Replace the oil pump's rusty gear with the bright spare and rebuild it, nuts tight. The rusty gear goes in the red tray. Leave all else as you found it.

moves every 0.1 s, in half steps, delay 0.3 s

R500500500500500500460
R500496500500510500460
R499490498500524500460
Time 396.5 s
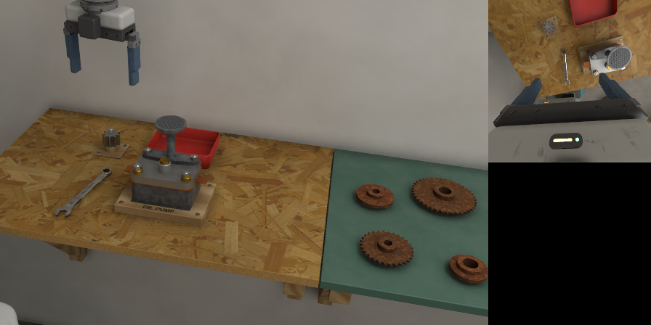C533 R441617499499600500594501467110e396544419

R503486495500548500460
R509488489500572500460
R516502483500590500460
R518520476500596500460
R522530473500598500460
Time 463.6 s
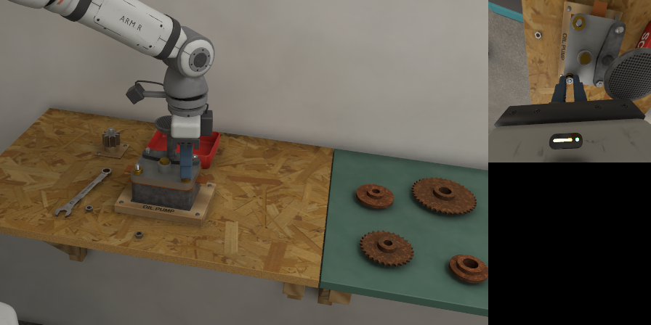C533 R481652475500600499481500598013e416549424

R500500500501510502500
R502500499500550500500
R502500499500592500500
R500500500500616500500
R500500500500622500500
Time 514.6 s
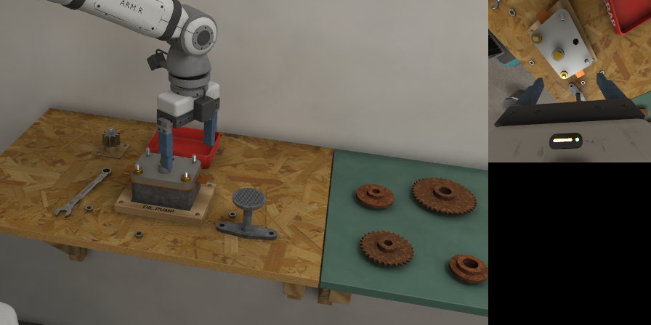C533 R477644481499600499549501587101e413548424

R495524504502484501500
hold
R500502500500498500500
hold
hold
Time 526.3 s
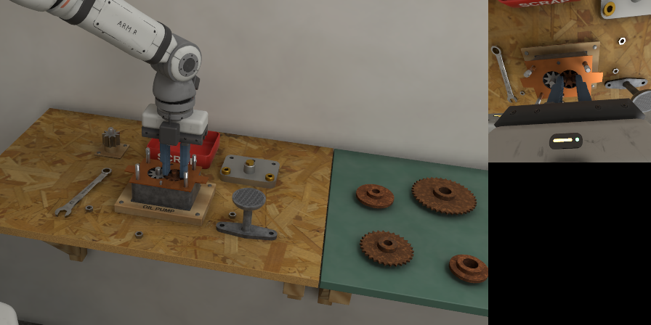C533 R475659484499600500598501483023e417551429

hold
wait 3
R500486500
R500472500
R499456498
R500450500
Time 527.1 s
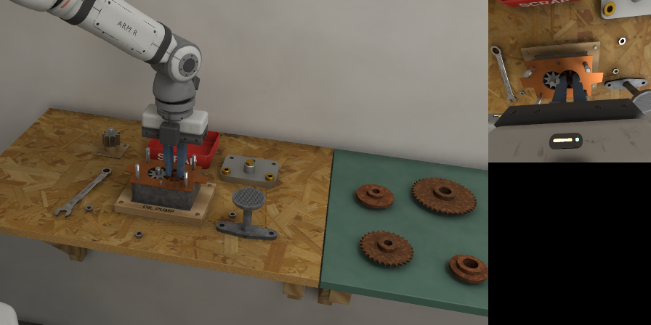C533 R475658484499600499598501483011e417551429

R500446500
R500448508
R500460539
R500478575
R499498600
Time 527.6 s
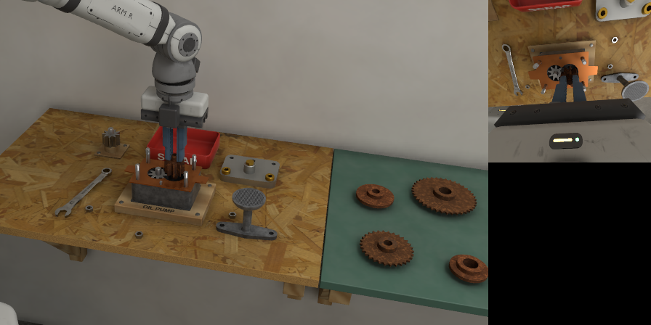C533 R475647484499600500598501483011e413549426

R498508606
R499512608
R501514610
R500520604
R499526594
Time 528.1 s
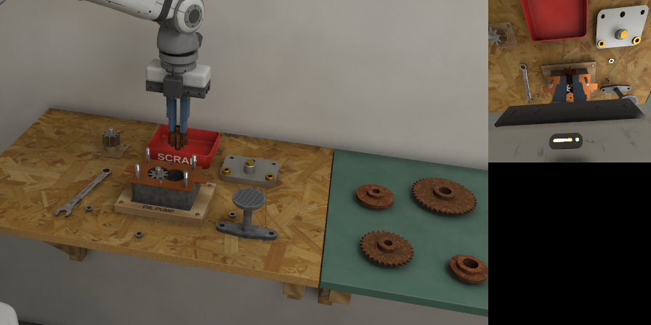C533 R475644505499600499599501483011e419556440

R500532560
R501532525
R501520502
hold
hold
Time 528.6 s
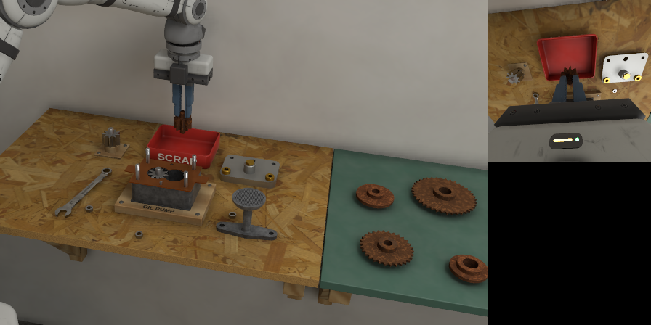C533 R475651527499600499599501483011e424565454

hold
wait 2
R500514500
R500530500
R501544502500502500500
R499544502
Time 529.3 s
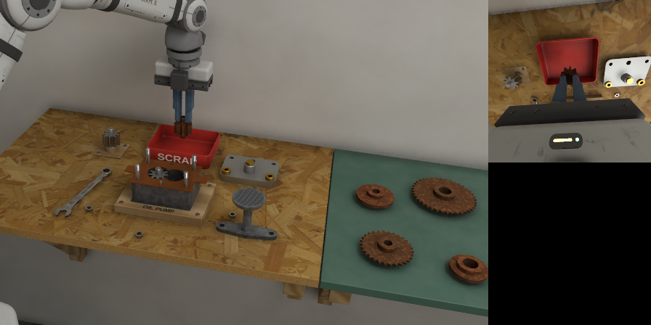C533 R475653527499600499599501483011e424566454

R498534501
R500520500
hold
hold
hold
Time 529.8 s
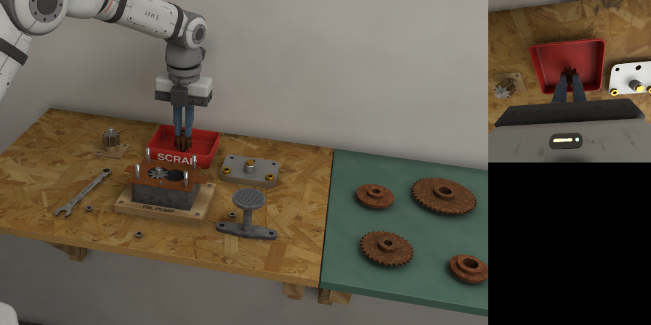C533 R474663527499600499598501482011e426568457

R500500500
R500502500
R500506500
R500498500
hold
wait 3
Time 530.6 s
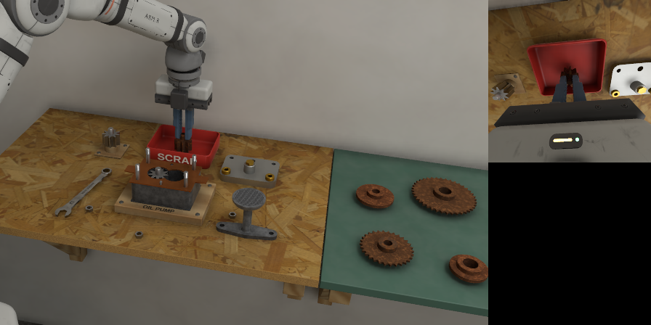C533 R475663527499600499598501482011e426568457

hold
R499500498500500500510
R499500498500500500508
hold
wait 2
R500488500
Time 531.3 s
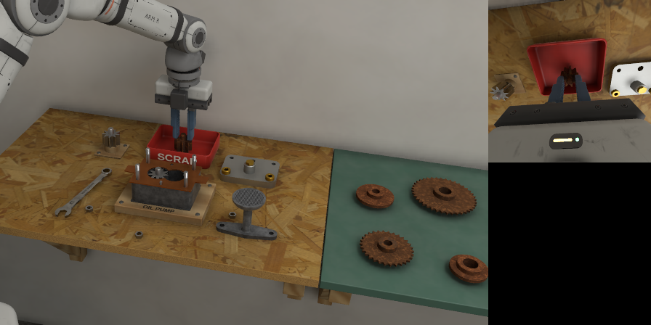C533 R475663527499600499598501482021e426568457

R498474501500500500505
R475462501
R444456501
R418460502
R404468504
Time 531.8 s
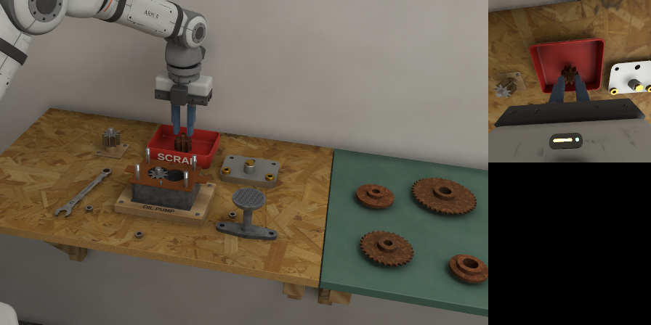C533 R473659527499600499598501482021e424566455

R397478503
R395478504500498500500
R401486502
R407498503
R434514502
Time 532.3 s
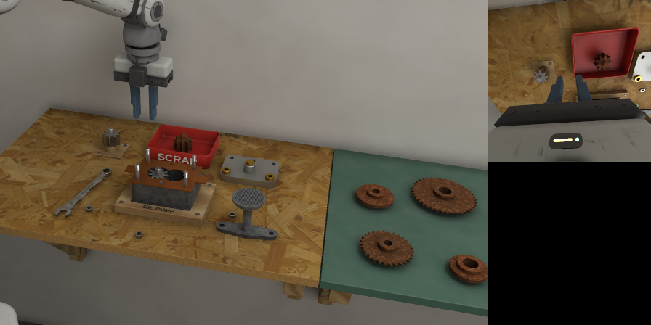C533 R449651528499600499598501482024e411558450

R469526502
R494524500
hold
hold
R502500499
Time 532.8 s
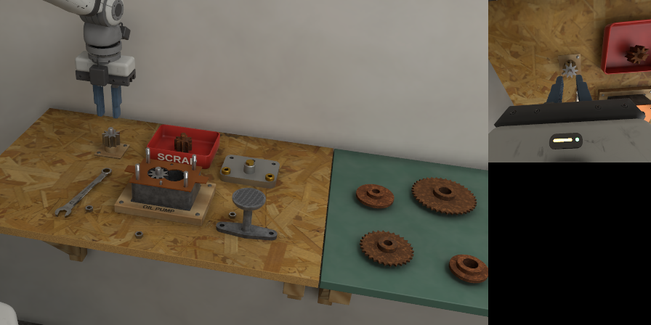C533 R435654528499600499599501483024e405556449

hold
hold
R499506498
R501516498
R502528499
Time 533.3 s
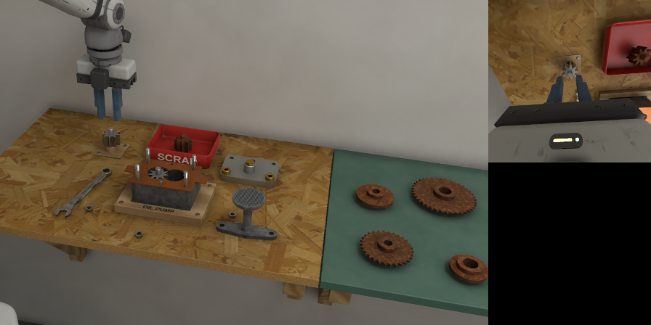C533 R435655528499600499599501483024e405556449

R502532499
R500530500
R500522500
R500512500
hold
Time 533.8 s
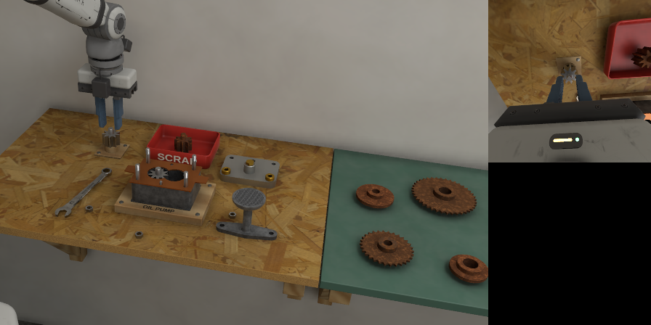C533 R435661528499600499598501483024e406558452

hold
R500498500500500500476
hold
hold
hold
hold
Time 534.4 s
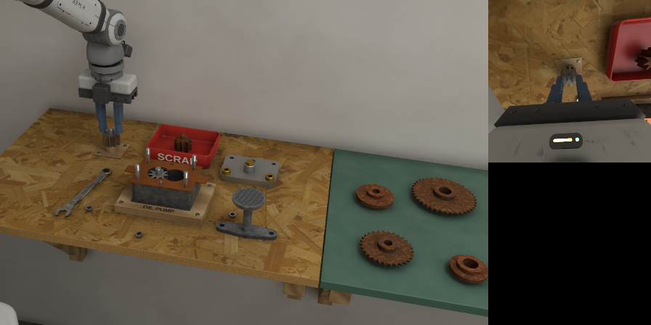C533 R435663528499600499598501483020e407558452

hold
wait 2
R500486500
R500472500
R499452498
R501440498
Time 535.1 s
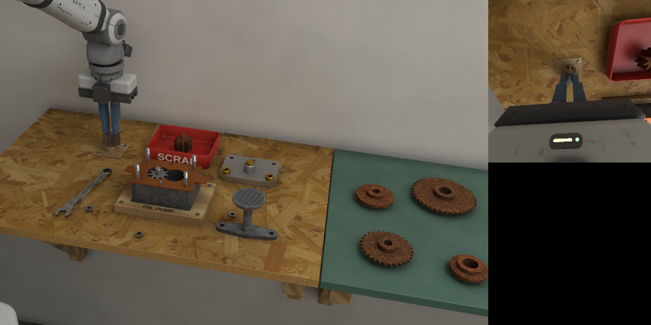C533 R435662528499600499598501483011e406558452

R509422489
R521412478
R538420456
R553442438
R566468424
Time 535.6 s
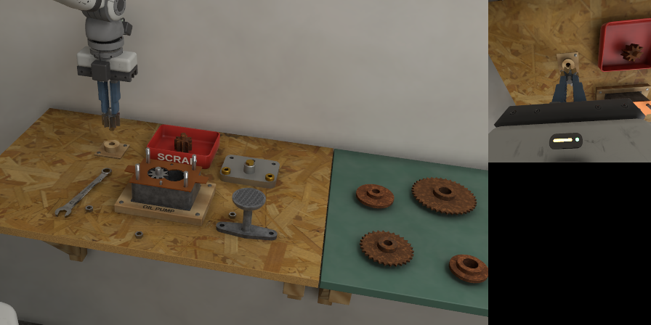C533 R437645526499600499599501483011e405554445

R571486418
R571496418
R571500418
R571500418
R573500418
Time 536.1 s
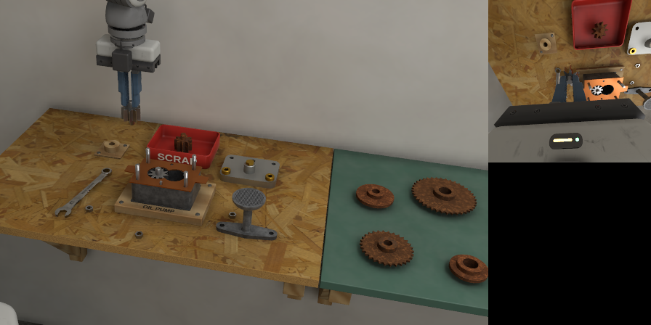C533 R454637507499600500599501483011e407549432

R571508420
R565518426
R544540448
R522554475
R507552494
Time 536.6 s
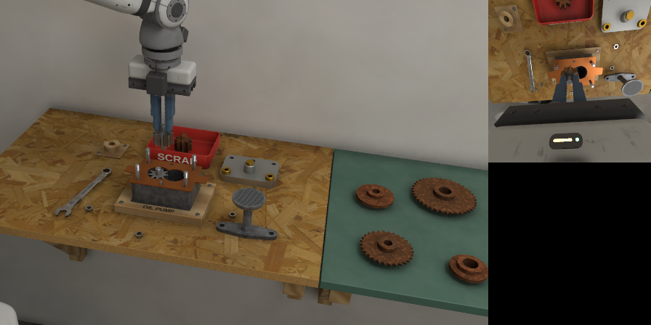C533 R472639487499600500598501483011e410548425

R500536500
R498518499
R500506500
hold
R500498500
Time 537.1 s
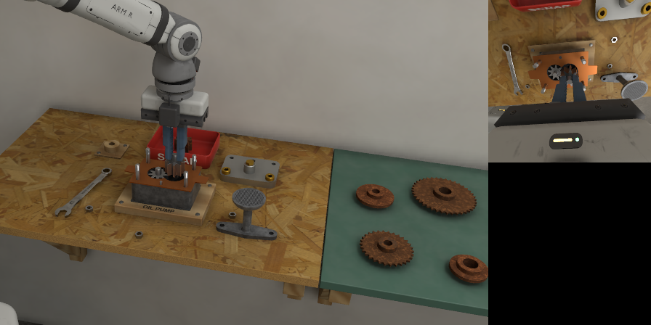C533 R475650483499600500599501483011e414549427

hold
R498500501
R500502500
R500504500
R500504500
R500504500
